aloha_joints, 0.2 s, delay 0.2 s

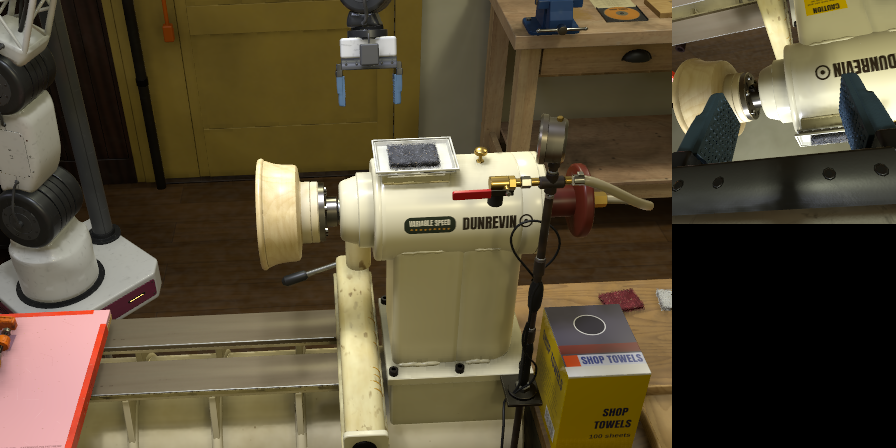R joints -28 4 12 86 -24 72 79, 769 315 1319, 28 -28 -92, 71 71 0, 85. Camera 1641 -670 1992, -57 58 -58, 73 68 -3
[-0.486, 0.077, 0.204, 1.496, -0.412, 1.265, 1.379, 0.90]

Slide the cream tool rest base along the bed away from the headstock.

[-0.488, 0.046, 0.269, 1.600, -0.351, 1.154, 1.407, 0.90]
